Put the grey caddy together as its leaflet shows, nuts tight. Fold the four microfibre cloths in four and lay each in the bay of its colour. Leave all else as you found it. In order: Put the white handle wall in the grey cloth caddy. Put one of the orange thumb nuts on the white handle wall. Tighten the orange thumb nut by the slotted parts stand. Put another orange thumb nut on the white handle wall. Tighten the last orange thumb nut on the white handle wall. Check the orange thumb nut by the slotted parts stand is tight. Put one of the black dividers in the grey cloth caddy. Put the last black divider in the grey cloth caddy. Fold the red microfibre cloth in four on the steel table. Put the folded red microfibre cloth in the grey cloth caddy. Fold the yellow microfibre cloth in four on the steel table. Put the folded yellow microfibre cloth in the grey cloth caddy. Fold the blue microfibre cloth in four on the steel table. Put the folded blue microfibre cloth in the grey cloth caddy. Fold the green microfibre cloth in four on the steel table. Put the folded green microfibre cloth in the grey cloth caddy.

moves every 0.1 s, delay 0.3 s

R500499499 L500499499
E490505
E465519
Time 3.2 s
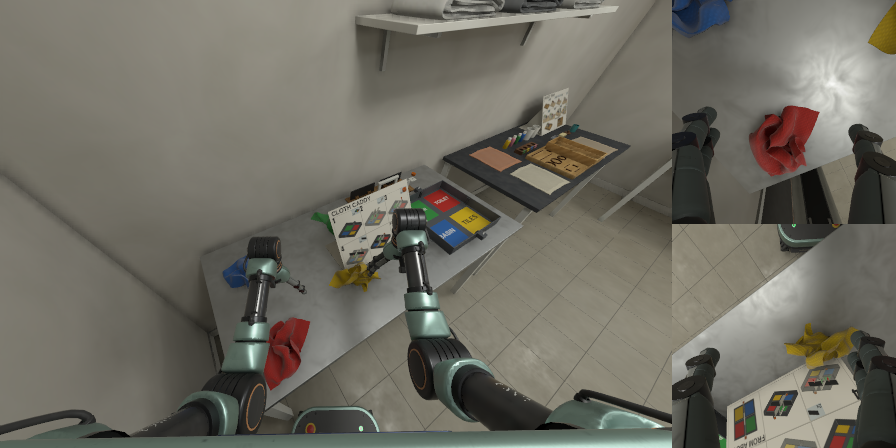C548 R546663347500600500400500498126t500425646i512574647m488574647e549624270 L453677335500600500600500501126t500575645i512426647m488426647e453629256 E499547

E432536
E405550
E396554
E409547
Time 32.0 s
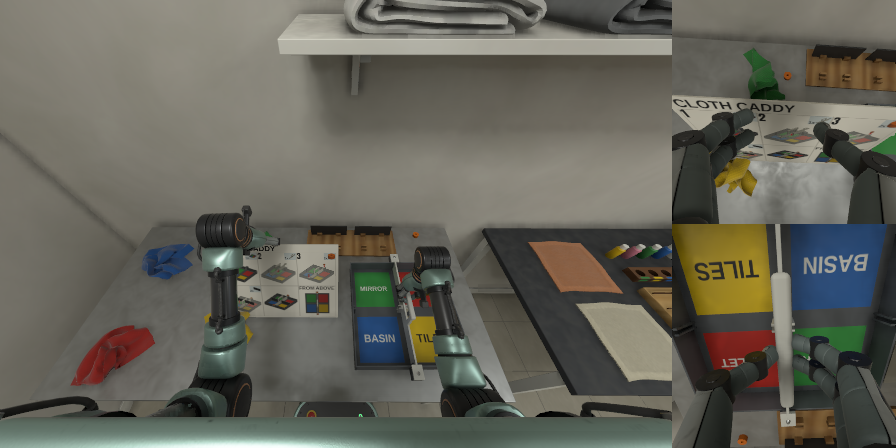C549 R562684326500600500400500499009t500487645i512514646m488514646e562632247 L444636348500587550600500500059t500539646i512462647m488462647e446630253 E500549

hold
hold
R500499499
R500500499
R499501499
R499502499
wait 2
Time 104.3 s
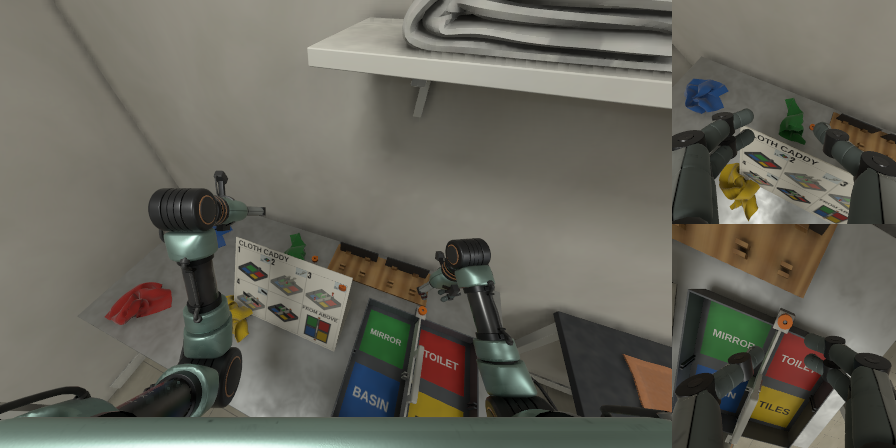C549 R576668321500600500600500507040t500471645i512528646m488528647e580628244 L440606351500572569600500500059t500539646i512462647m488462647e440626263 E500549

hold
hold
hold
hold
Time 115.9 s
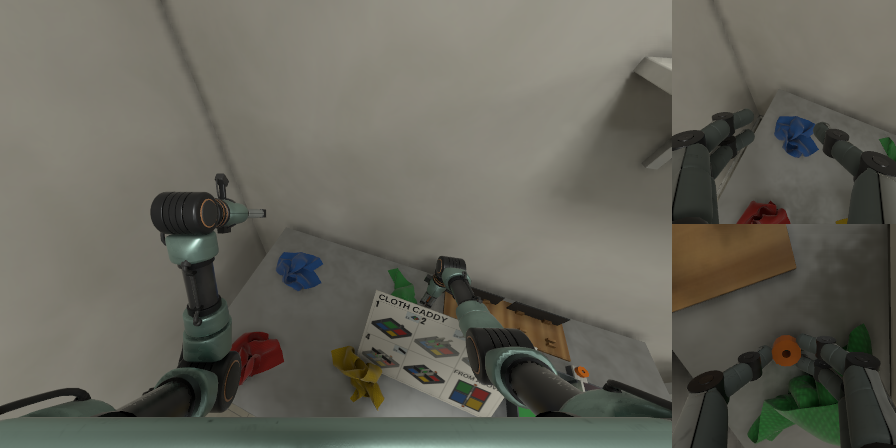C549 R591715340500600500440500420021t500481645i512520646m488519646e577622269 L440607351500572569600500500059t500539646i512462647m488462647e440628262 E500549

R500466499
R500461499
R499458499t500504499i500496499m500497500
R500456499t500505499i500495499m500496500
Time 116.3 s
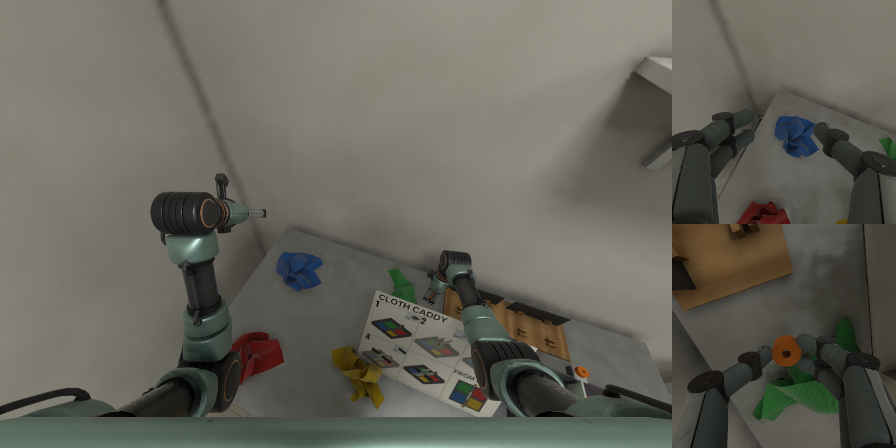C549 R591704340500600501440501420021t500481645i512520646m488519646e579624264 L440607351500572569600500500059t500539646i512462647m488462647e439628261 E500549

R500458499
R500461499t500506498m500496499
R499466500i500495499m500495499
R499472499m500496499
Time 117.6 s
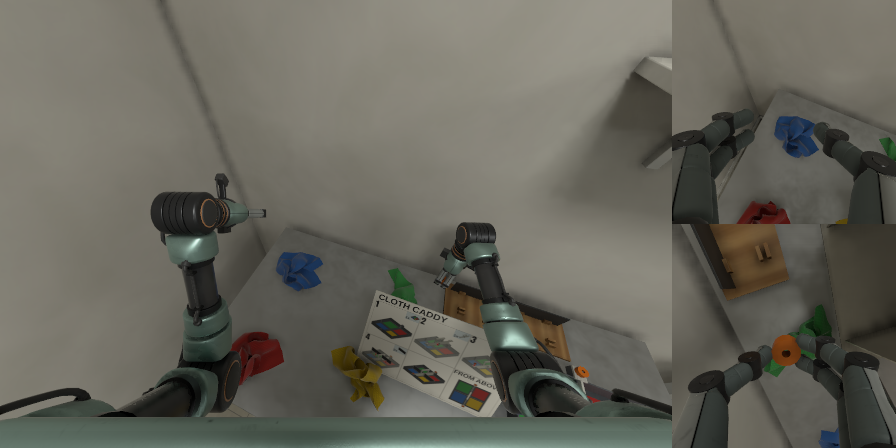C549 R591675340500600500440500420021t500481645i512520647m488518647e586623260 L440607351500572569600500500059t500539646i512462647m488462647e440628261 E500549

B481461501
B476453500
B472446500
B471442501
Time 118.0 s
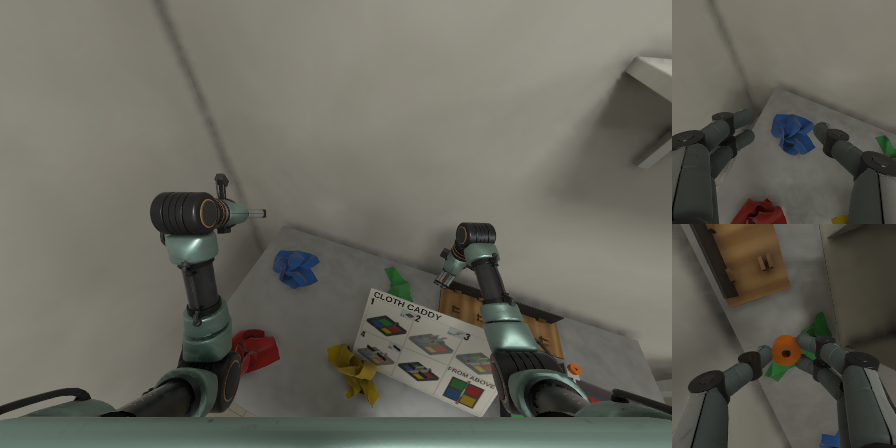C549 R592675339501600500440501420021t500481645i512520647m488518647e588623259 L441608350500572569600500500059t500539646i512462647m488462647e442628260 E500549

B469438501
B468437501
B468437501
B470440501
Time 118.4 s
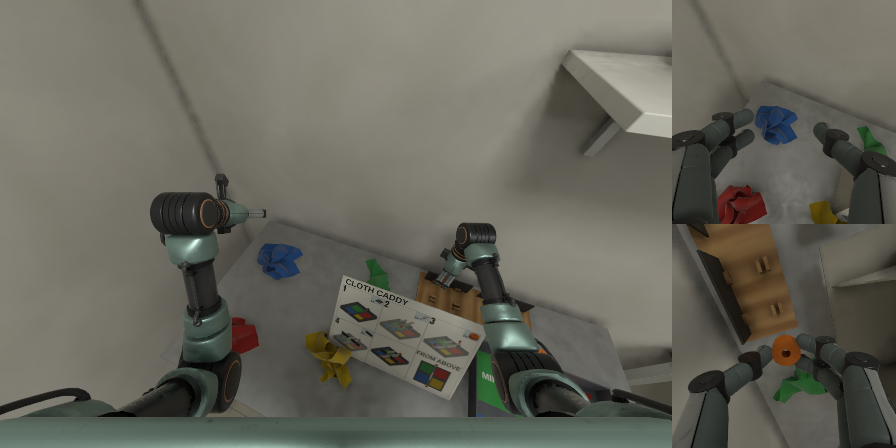C549 R591675340500600501440500420021t500481645i512520647m488518647e589623259 L440607351500572569600500500059t500539646i512462647m488462647e442628260 E500549

B472444501
B474449501
B478457500
B483466500
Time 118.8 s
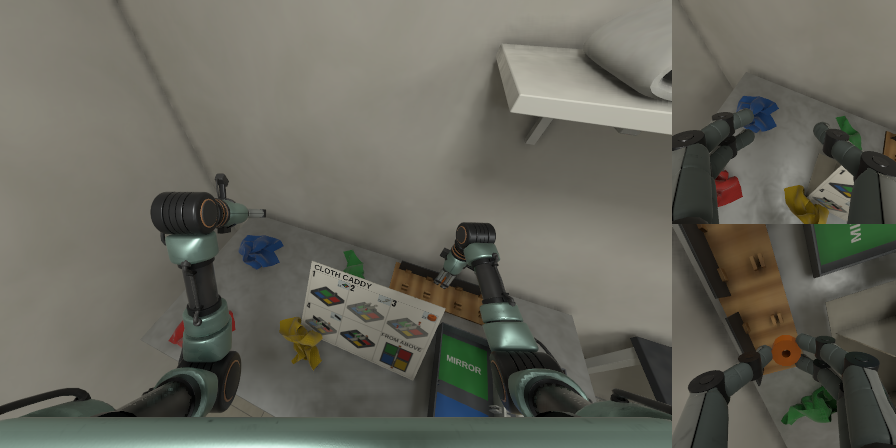C549 R591675340500600500440500420021t500481645i512520647m488518647e588623260 L440607351500572569600500500059t500539646i512462647m488462647e442628260 E500549

B488475500
B492485500
B495495500
B493501500
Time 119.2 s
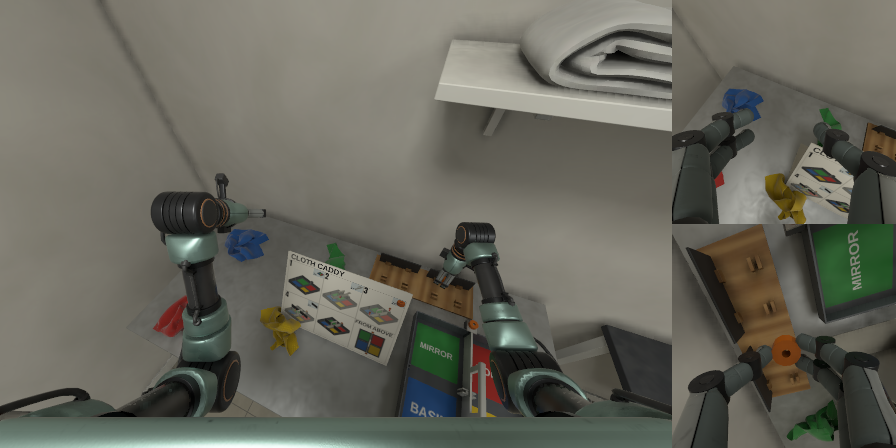C549 R590675341500600501440500420021t500481645i512520647m488518647e585623261 L439607352500572569600500500059t500539646i512462647m488462647e438628262 E500549

B485503500
B473504500
B463506501
B454507501
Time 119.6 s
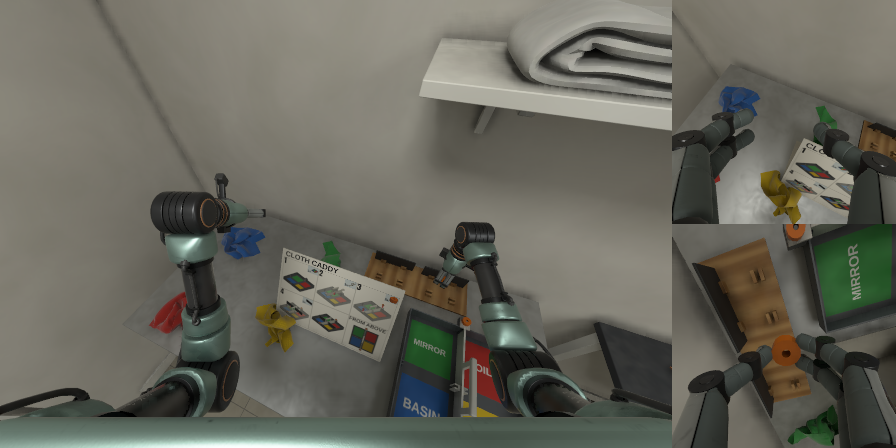C549 R591675340500600500440500420021t500481645i512520647m488518647e585623258 L439608351500572569600500500059t500539646i512462647m488462647e438628259 E500549

B446508500
B439509500
B435511500
B432511500
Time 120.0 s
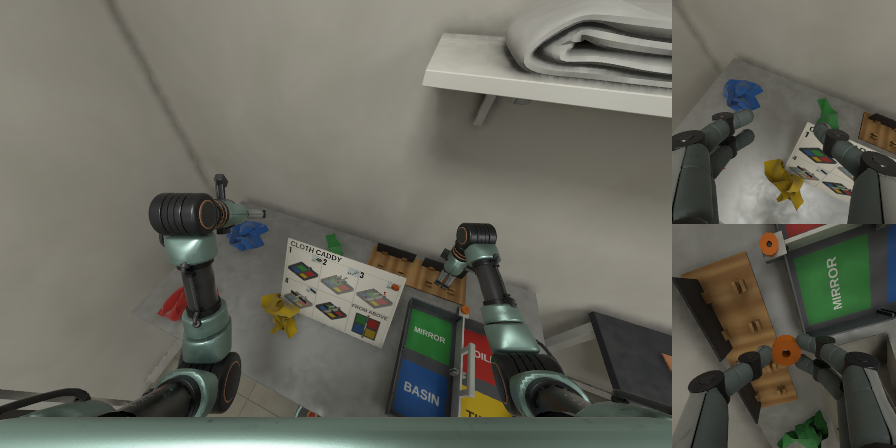C549 R591675339500600500440500420021t500481645i512520647m488518647e586623258 L440607350500572569600500500059t500539646i512462647m488462647e439628260 E500549

B428512500
B427512500
B430511500
B430511500
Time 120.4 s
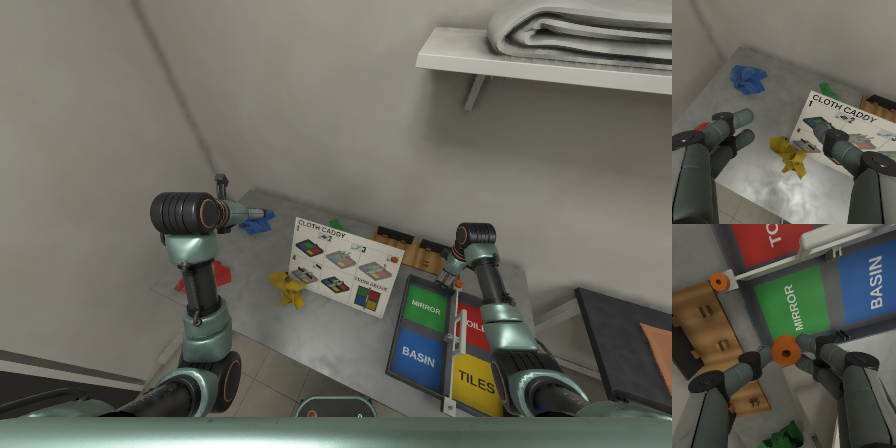C549 R591675340500600500440500420021t500481645i512520647m488518647e586623260 L440607351500572569600500500059t500539646i512462647m488462647e440628261 E500549

B435510501
B439510501
B446509500
B453508500
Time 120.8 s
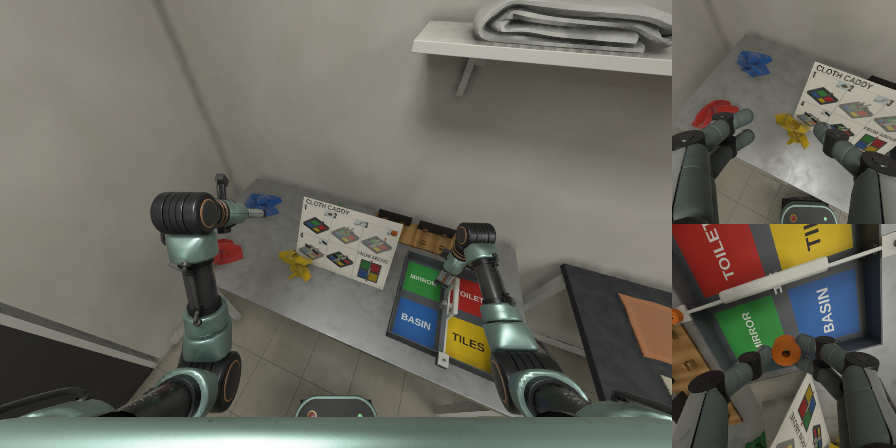C549 R591675341500600501440501420021t500481645i512520647m488518647e585623258 L440607351500572569600500500059t500539646i512462647m488462647e439628259 E500549

B461506500
B472504500
B482503500
B492501500
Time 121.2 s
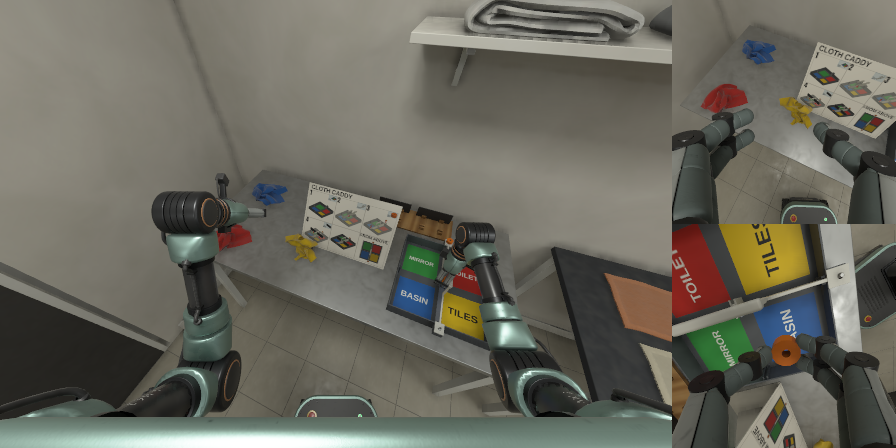C549 R591675341500600500440500420021t500481645i512520647m488518647e586623262 L440607352500572569600500500059t500539646i512462647m488462647e440628262 E500549

hold
hold
hold
hold
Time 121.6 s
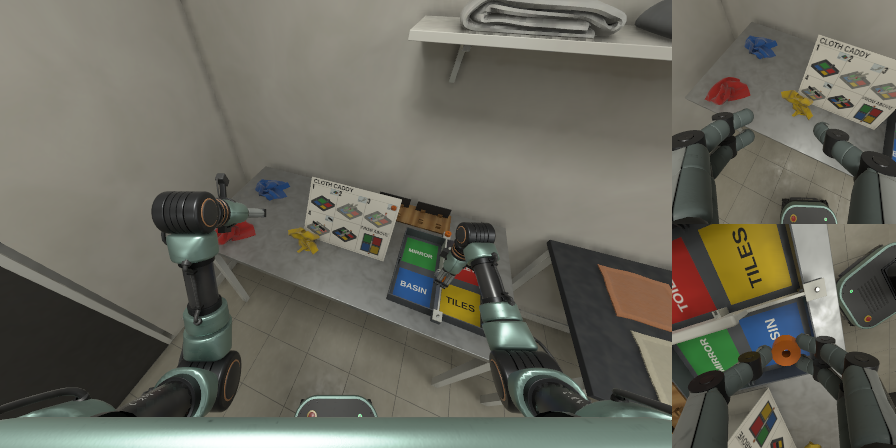C549 R591675341500600501440501420021t500481645i512520647m488518647e586623262 L440607352500572569600500500059t500539646i512462647m488462647e440628263 E500549

hold
hold
hold
hold
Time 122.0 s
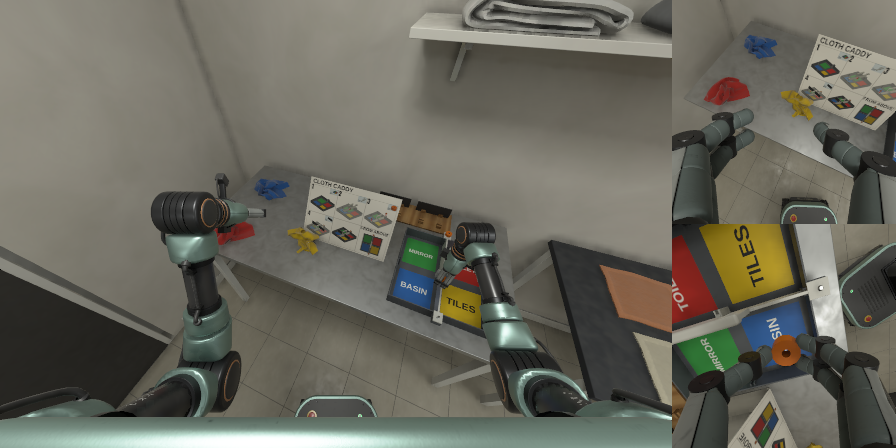C549 R591675340500600500440500420021t500481645i512520647m488518647e586623260 L440607351500572569600500500059t500539646i512462647m488462647e439628261 E500549

hold
hold
R500504491500498500500
R501509483500495500500
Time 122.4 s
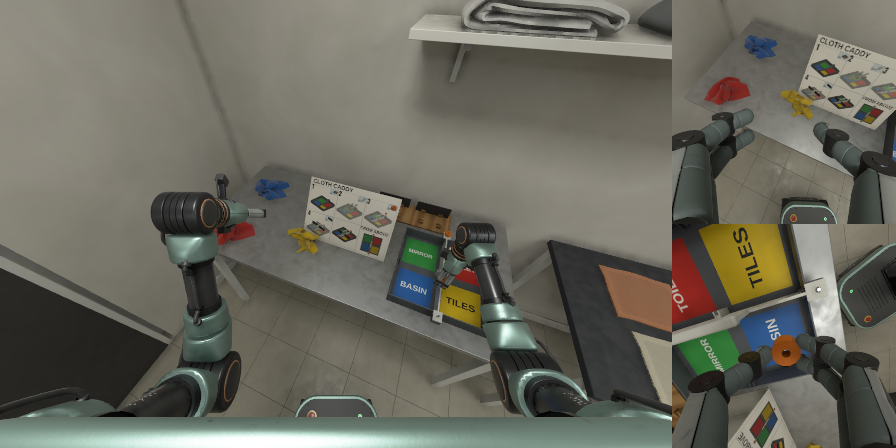C549 R591675340500600500440500420021t500481645i512520647m488518647e586623261 L440607351500572569600500500059t500539646i512462647m488462647e440628262 E500549

R502514477500493500500
R502517474500491500500
R502519472500490500500
R502519473500490500500
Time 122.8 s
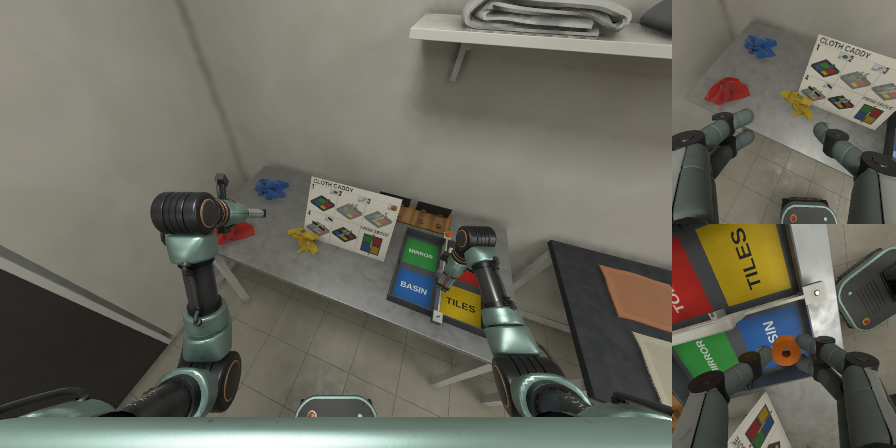C549 R591677337500600500443500418021t500481645i512520647m488518647e587624257 L440607351500572569600500500059t500539646i512462647m488462647e440628261 E500549

R501520476500491500500
R501522479500490500500
R500526485500489500500
R499528491500489500500
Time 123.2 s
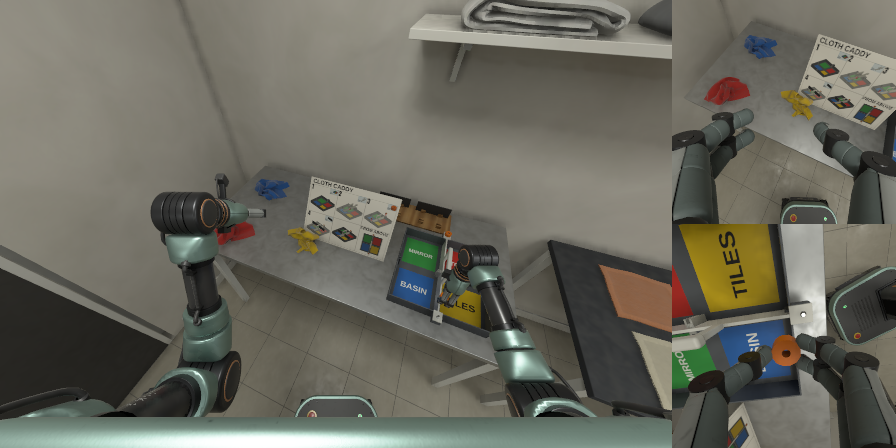C549 R592686326500600500456500410021t500481645i512520647m488518647e589626245 L440607351500572569600500500059t500539646i512462647m488462647e439628262 E500549

R498526495500491500500
R497519497500493500500
R498509498
hold
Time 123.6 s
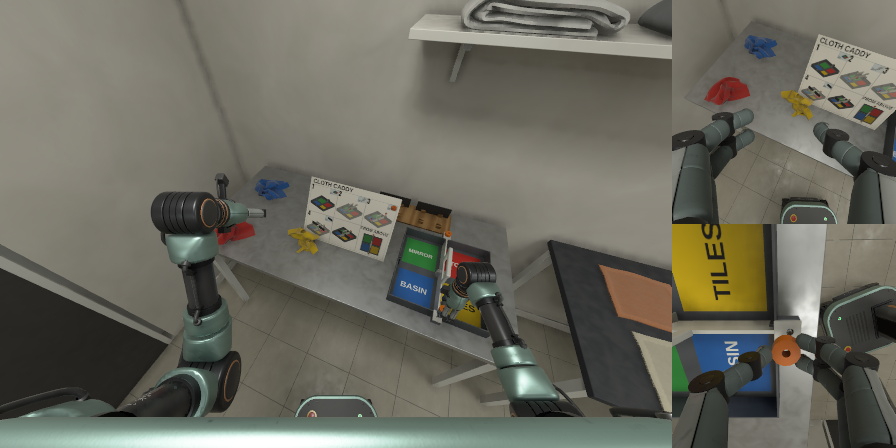C549 R592697321500600500469500405021t500481645i512520647m488518647e587627242 L440607351500572569600500500059t500539646i512462647m488462647e439628262 E500549

hold
hold
R500500499501500500500
R500502499
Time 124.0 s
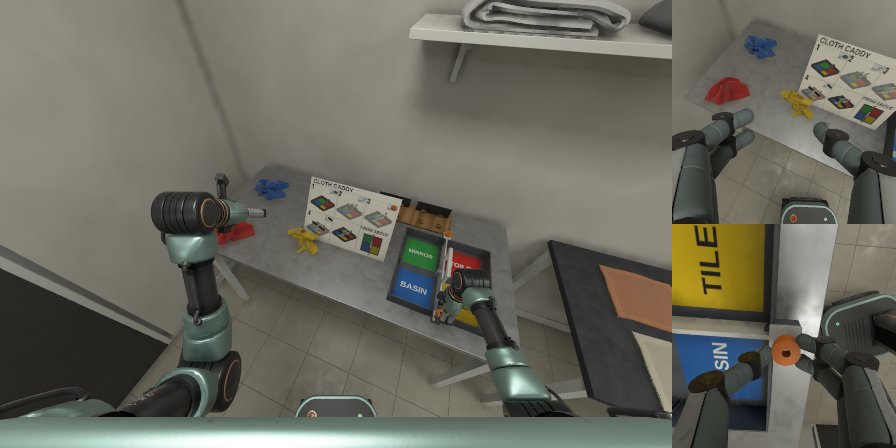C549 R592701320500600500474500404021t500481645i512520647m488518647e586628242 L440607351500572569600500500059t500539646i512462647m488462647e440628262 E500549

R500503498
R500503498
hold
hold
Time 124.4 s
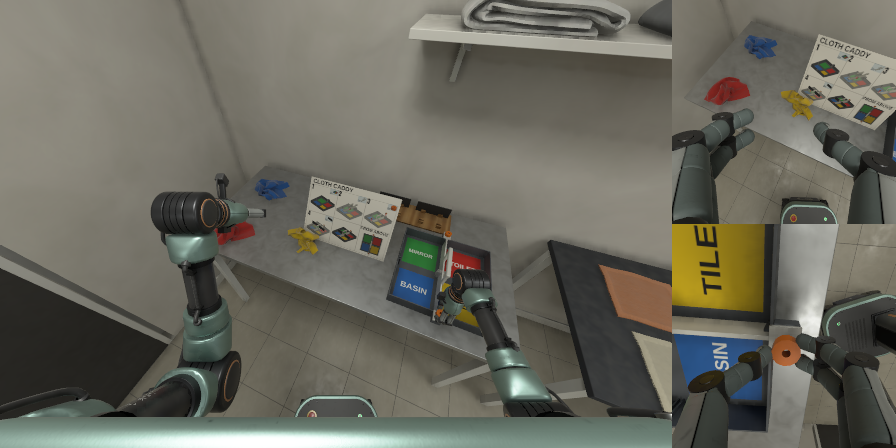C549 R592701320500600500474500404021t500481645i512520647m488518647e586628242 L440607351500572569600500500059t500539646i512462647m488462647e439628262 E500549

R499499499
hold
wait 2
R500500499
R500502499
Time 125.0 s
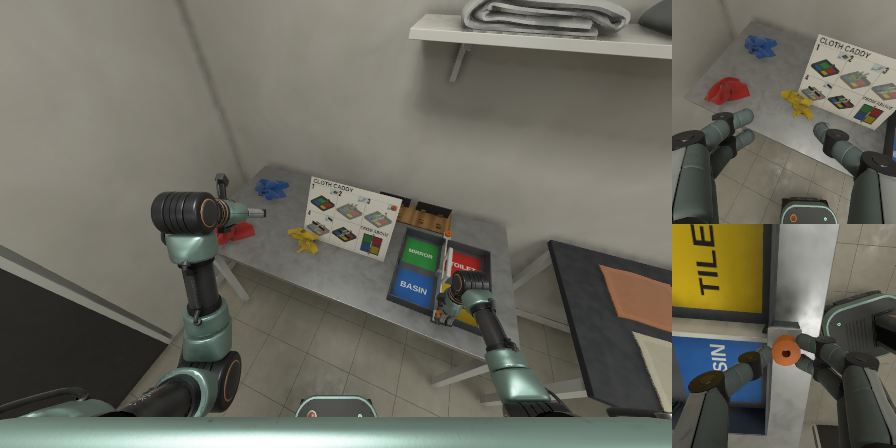C549 R592702320500600500474500404021t500481645i512520647m488518647e586628242 L440607351500572569600500500059t500539646i512462647m488462647e440628262 E500549

R499502499
R499502499
R499502499
R500502499
R500501499
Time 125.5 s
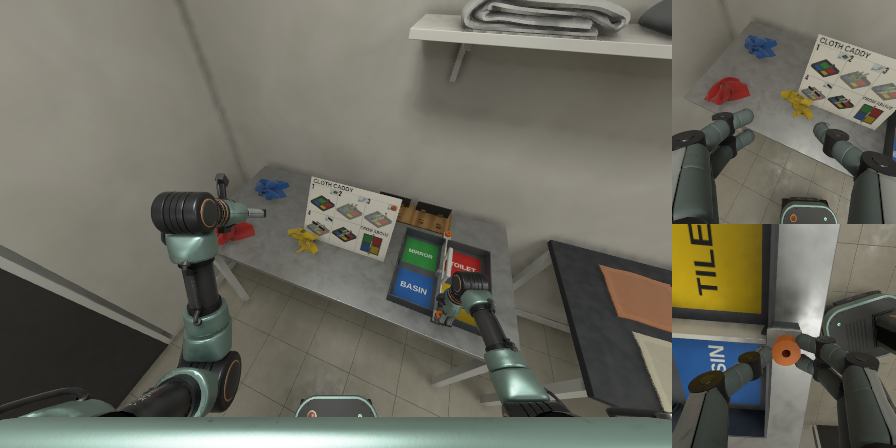C549 R592704320500600500474500404021t500481645i512520647m488518647e586628242 L440607351500572569600500500059t500539646i512462647m488462647e439628262 E500549

hold
hold
R499499499
hold
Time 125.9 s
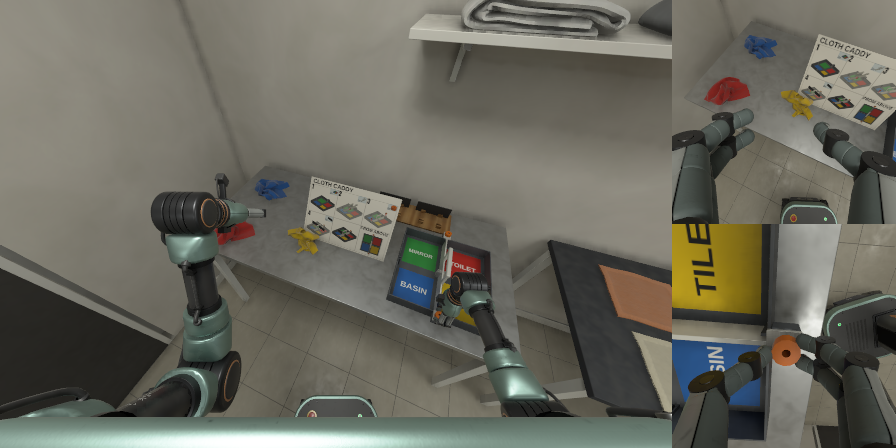C549 R592705320500600500474500404021t500481645i512520647m488518647e585628242 L440607351500572569600500500059t500539646i512462647m488462647e439628262 E500549

hold
R499500499
R499501499
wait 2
R500499499500519500500t500506498i500494498m500496498
R500499499500538500500
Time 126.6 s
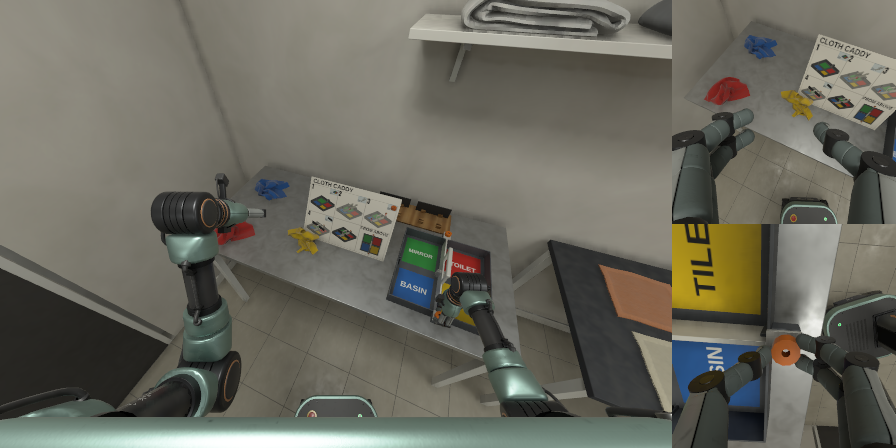C549 R592705320500600500474500404021t500481645i512519647m488518646e585628242 L440607351500572569600500500059t500539646i512462647m488462647e439628262 E500549

R500499499500548500500
R500499499500549500500t500504499i500497499m500498500
R501499499500549500500
R500499498500549500500
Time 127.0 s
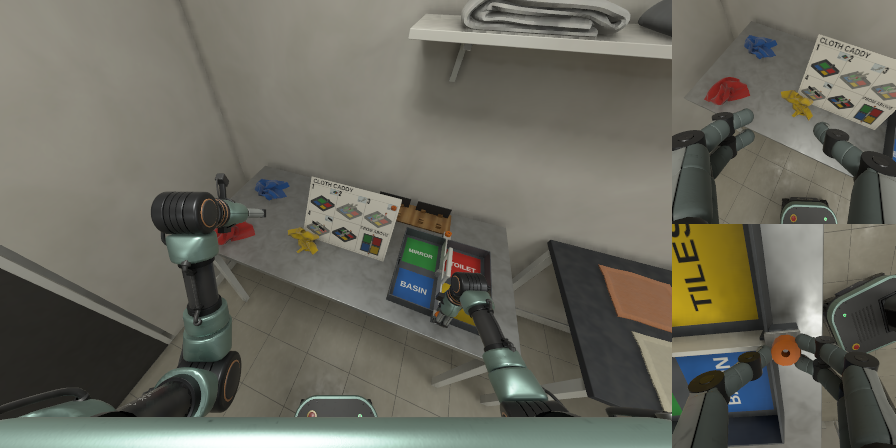C549 R592705320500600500443500418020t500481645i512519646m488518646e585628242 L440607351500572569600500500059t500539646i512462647m488462647e439628262 E500549

R500499498500549500500m500497499
R500499498500550500500
R500499498500549500500t500506498i500496499
R499499497500550500500t500505498i500497499
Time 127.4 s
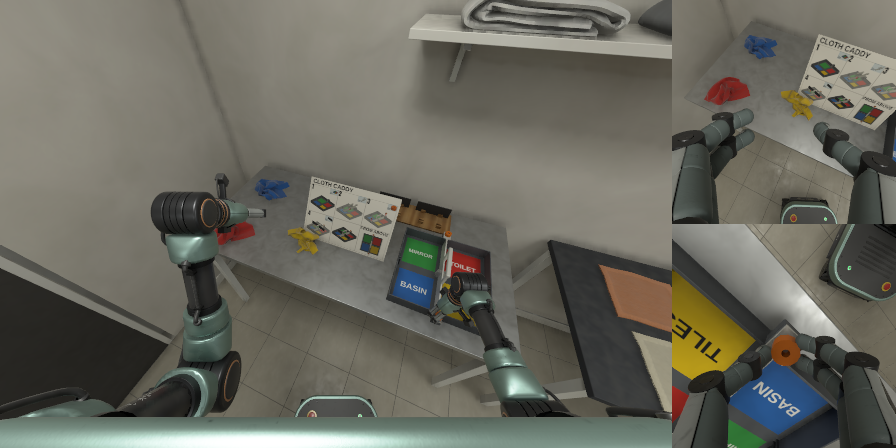C549 R593705320500600500404500474021t500480646i512519646m488518646e585628242 L440607351500572569600500500059t500539646i512462647m488462647e439628262 E500549

R499499497500550500500
R499499498500547500500
R499499498500530500500t500506498i500496499m500497499
R498499498500512500500i500495499m500496499
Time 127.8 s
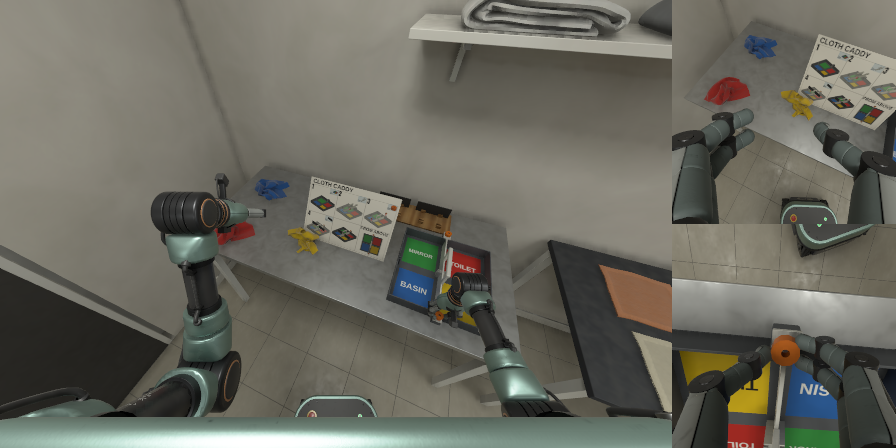C549 R593705319500600500409500541021t500480645i512519646m488518646e586628242 L440607351500572569600500500059t500539646i512462647m488462647e439628262 E500549

Rt500505499i500497499m500497499
Ri500496499
Rt500506498m500496499
Rt500507498i500495499
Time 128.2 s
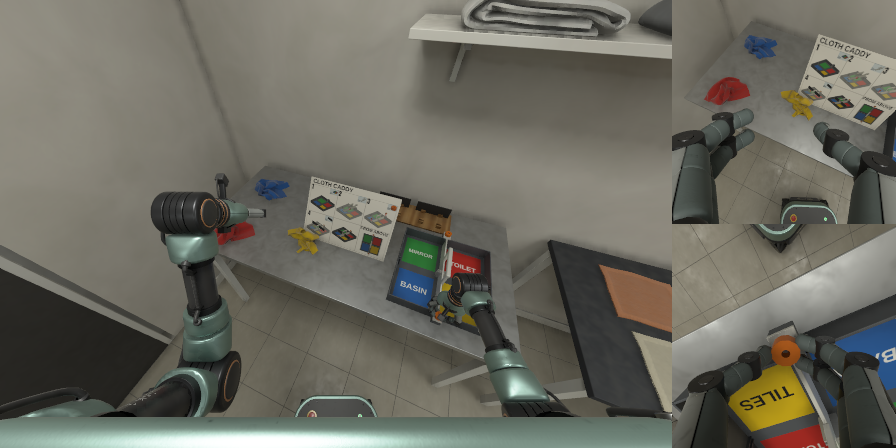C549 R593705319500600500429501571021t500480645i512519646m488518646e586628242 L440607351500572569600500500059t500539646i512462647m488462647e439628262 E500549

R499500499
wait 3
R498500498501520500500
R498500498501540500500
R498500498500551500500
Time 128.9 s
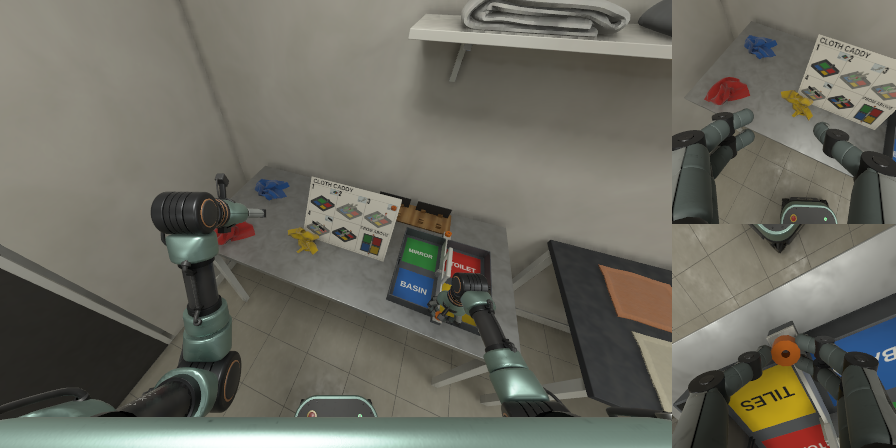C549 R593705319500600500430501571021t500481646i512519646m488518646e586628242 L440607351500572569600500500059t500539646i512462647m488462647e439628262 E500549

R498500498500551500500
R497500498500551500500
R497500498501551500500
R497500499501551500500
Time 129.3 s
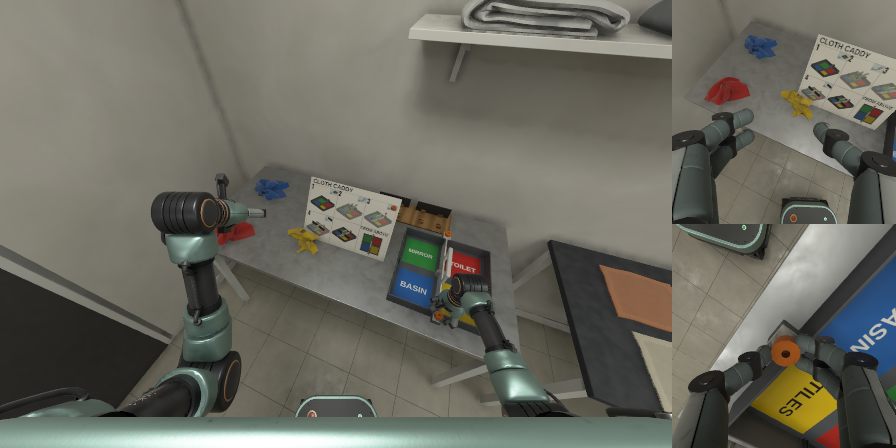C549 R593705319501600500485500599020t500481646i512519646m488518646e585628242 L440607351500572569600500500059t500539646i512462647m488462647e439628262 E500549

R497499499500552501500
R497499499500552501500
R497500500500551500500
R497500500500552500500
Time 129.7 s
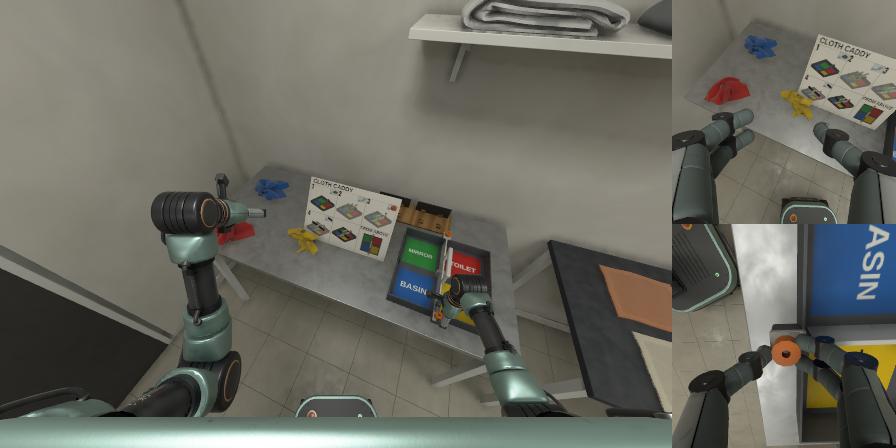C549 R592705319501600500546500589020t500481645i512519647m488518646e585628241 L440607351500572569600500500059t500539646i512462647m488462647e439628262 E500549

R498499500501552500500
R498499501501551500500
R498500501500552500500
R499499501500552500500
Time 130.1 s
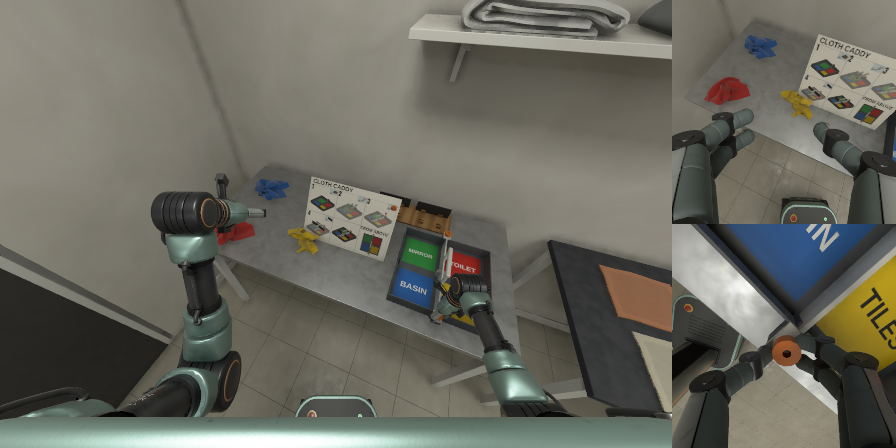C549 R592705319500600500593500536020t500481645i512520647m488519646e585628242 L440607351500572569600500500059t500539646i512462647m488462647e439628262 E500549

R499499501500552500500
R499499501500551500500
R499499501500552500500
R500499500501551500500
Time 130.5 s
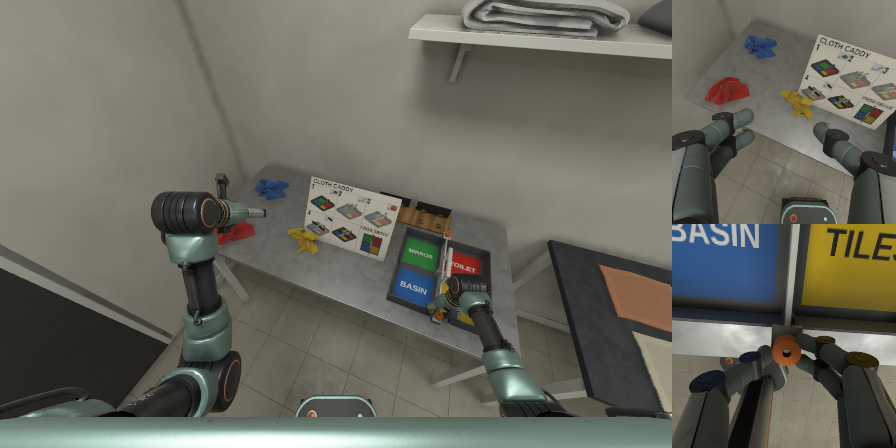C549 R592705319500600500590500457020t500482645i512520647m488519646e585628242 L440607351500572569600500500059t500539646i512462647m488462647e439628262 E500549

R500499500501548500500
R500499500500532500500
hold
hold
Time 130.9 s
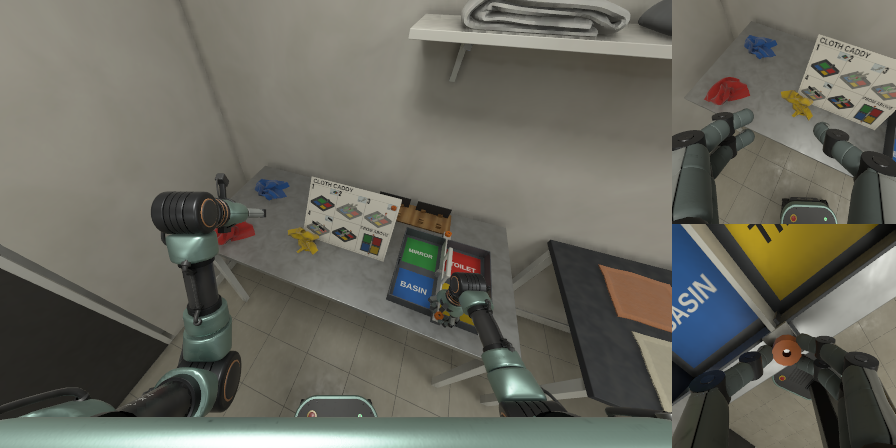C549 R592705320500600500539500408020t500481645i512520647m488518646e585628242 L440607351500572569600500500059t500539646i512462647m488462647e439628262 E500549

hold
Rt500503499i500497499m500497499
Rt500501500i500499500m500499500
Rt500498500i500502500m500502500
R499499499500501500500t500497500i500503500m500503500
Rt500496500i500504500m500504500
Rt500493500i500506500m500506500
Ri500504500
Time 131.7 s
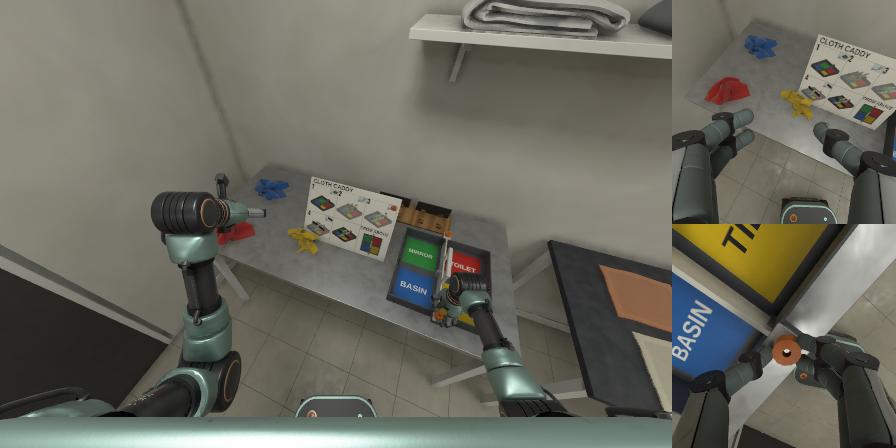C549 R592705320500600500530500405023t500480646i512521647m488520647e585628243 L440607351500572569600500500059t500539646i512462647m488462647e439628262 E500549

hold
hold
hold
hold
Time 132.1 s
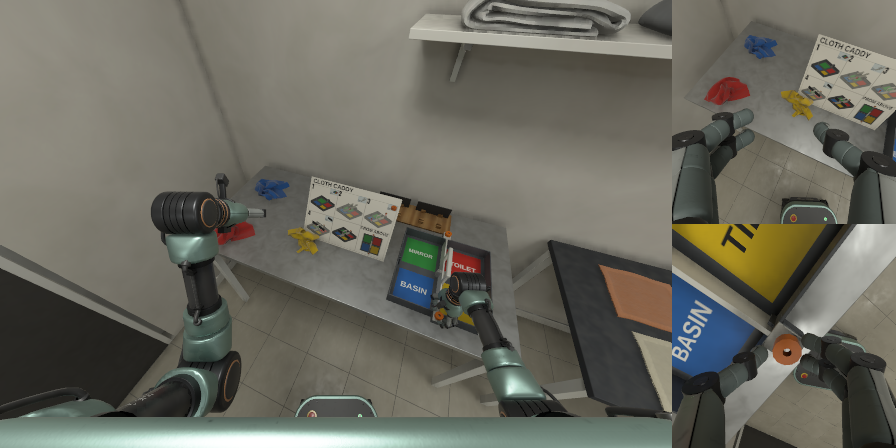C549 R592705320500600500529500404036t500473646i512526647m488526647e585628242 L440607351500572569600500500059t500539646i512462647m488462647e439628262 E500549

hold
R500499499500479500500
R499499498500458500500
R499499498500447500500
R499499498501446500500
R499499498501447500500
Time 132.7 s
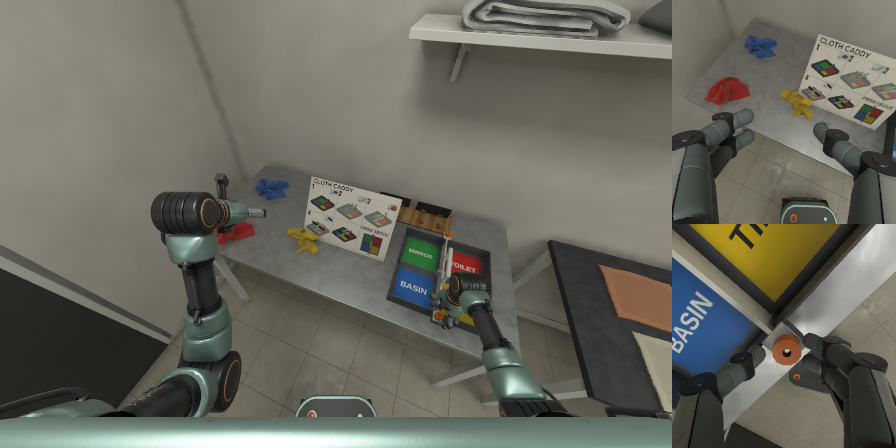C549 R592705320500600500554500416036t500473646i512527647m488526647e585628242 L440607351500572569600500500059t500539646i512462647m488462647e440628262 E500549

R500499498500446500500
R500499498500446500500i500499500
R500499498500446500500
R500499498500446500500
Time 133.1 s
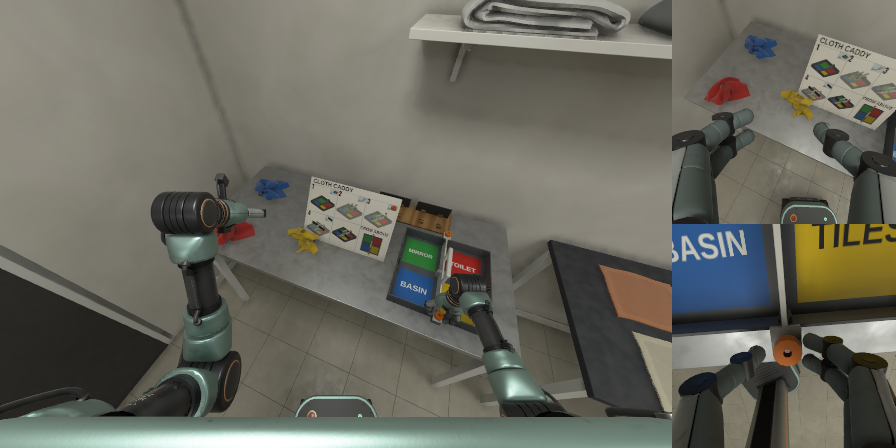C549 R592705319500600500597500476036t500473646i512527647m488526647e585628242 L440607351500572569600500500059t500539646i512462647m488462647e440628262 E500549

R501499498500447500500
R501499498500446500500
R501499499500446500500
R500499499500447500500
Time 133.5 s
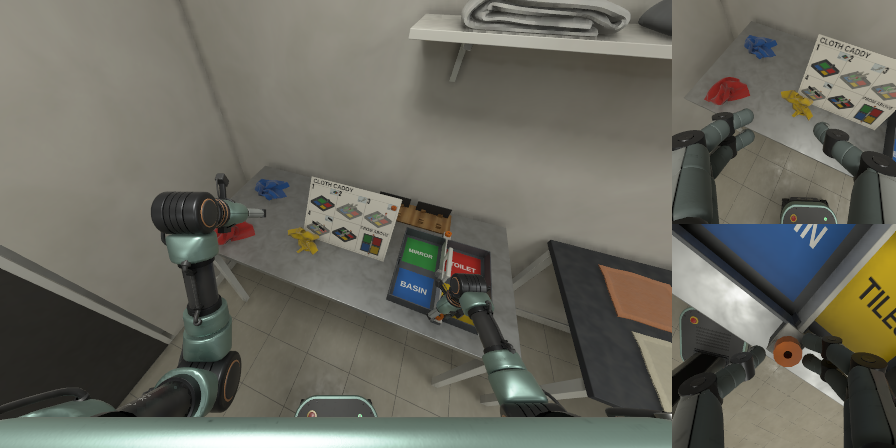C549 R592705319500600500587500549036t500473646i512526647m488526647e585628241 L440607351500572569600500500059t500539646i512462647m488462647e440628262 E500549

R501499499500446500500
R501499499500447500500
R501499500500447500500
R500499500500447500500
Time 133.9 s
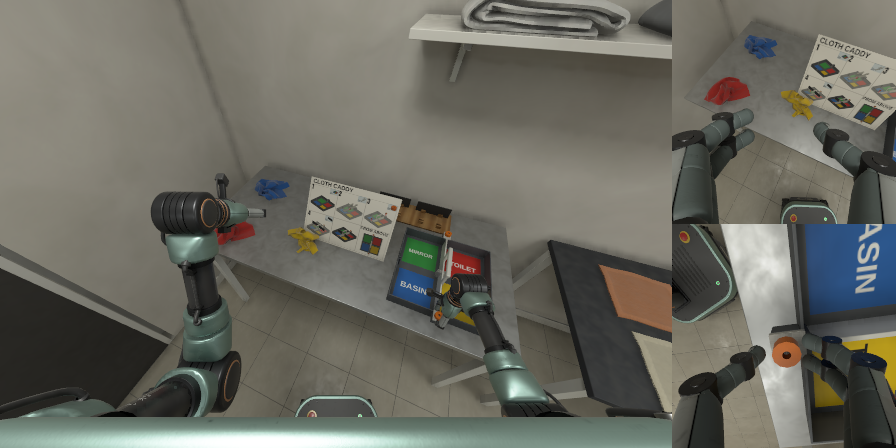C549 R592705318500600500529500596036t500473646i512526647m488526647e585628241 L440607351500572569600500500059t500539646i512462647m488462647e440628262 E500549

R500499500500446500500
R500499500500445500500
R500499500500446500500
R500499500500446500500
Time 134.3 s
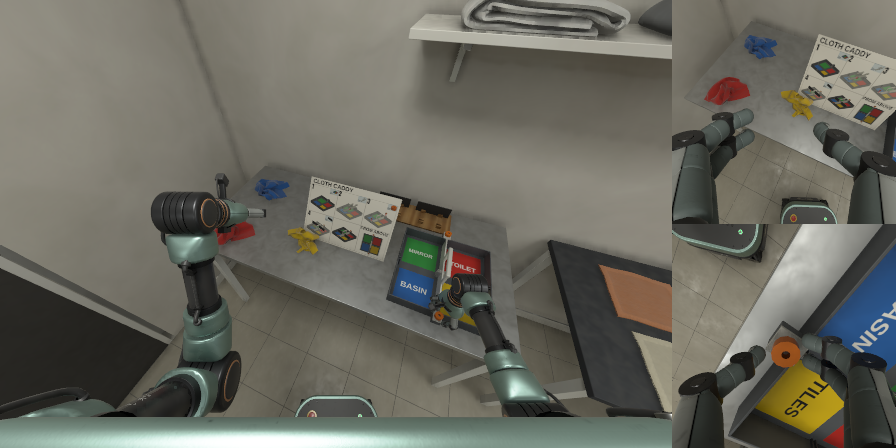C549 R593705319500600500456500590036t500473646i512526647m488526647e586628242 L440607351500572569600500500059t500539646i512462647m488462647e439628262 E500549

R500499500500447500500
R499499501500447500500
R499499501500446500500
R499499500500447500500
